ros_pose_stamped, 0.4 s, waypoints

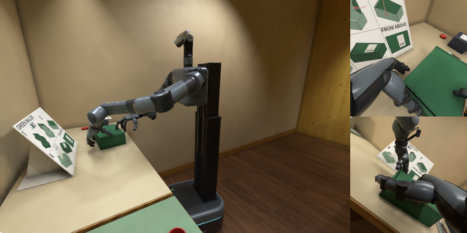R 495 -47 69, 40 10 -91, 88 24 41, 36, tips 105 27 81, 24 53 124, 6 107 124, -13 54 120. L 638 55 75, -43 -52 -74, -90 25 35, 96, tips 17 11 122, 29 -102 125, 6 -105 125, -18 -105 121. Base. Camera 493 1060 440, -30 -92 -25, -95 31 -1
right_pose: {position: {x: 0.4946, y: -0.0471, z: 0.0693}, orientation: {x: 0.596, y: 0.775, z: 0.163, w: 0.130}}
right_gripper: {position: 0.0363}
right_thumb: {thumb_x: 0.1055, thumb_y: 0.0273, thumb_z: 0.0812}
right_index: {index_x: 0.0240, index_y: 0.0527, index_z: 0.1236}
right_middle: {middle_x: 0.0056, middle_y: 0.1074, middle_z: 0.1244}
right_ring: {ring_x: -0.0132, ring_y: 0.0540, ring_z: 0.1200}
left_pose: {position: {x: 0.6383, y: 0.0548, z: 0.0745}, orientation: {x: 0.610, y: -0.707, z: 0.059, w: 0.354}}
left_gripper: {position: 0.0960}
left_thumb: {thumb_x: 0.0168, thumb_y: 0.0114, thumb_z: 0.1222}
left_index: {index_x: 0.0287, index_y: -0.1024, index_z: 0.1247}
left_middle: {middle_x: 0.0056, middle_y: -0.1052, middle_z: 0.1249}
left_ring: {ring_x: -0.0178, ring_y: -0.1052, ring_z: 0.1210}
base: {forward: 0.0000, left: 0.0000, turn_left: 0.000}

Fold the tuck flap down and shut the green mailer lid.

right_pose: {position: {x: 0.4935, y: -0.0472, z: 0.0649}, orientation: {x: 0.599, y: 0.778, z: 0.148, w: 0.119}}
right_gripper: {position: 0.0331}
right_index: {index_x: 0.0240, index_y: 0.0521, index_z: 0.1238}
right_middle: {middle_x: 0.0056, middle_y: 0.1000, middle_z: 0.1264}
right_ring: {ring_x: -0.0132, ring_y: 0.0537, ring_z: 0.1194}
left_pose: {position: {x: 0.6386, y: 0.0548, z: 0.0747}, orientation: {x: 0.610, y: -0.707, z: 0.059, w: 0.354}}
left_thumb: {thumb_x: 0.0168, thumb_y: 0.0116, thumb_z: 0.1228}
left_index: {index_x: 0.0287, index_y: -0.1041, index_z: 0.1245}
left_middle: {middle_x: 0.0056, middle_y: -0.1055, middle_z: 0.1248}
left_ring: {ring_x: -0.0181, ring_y: -0.1054, ring_z: 0.1210}
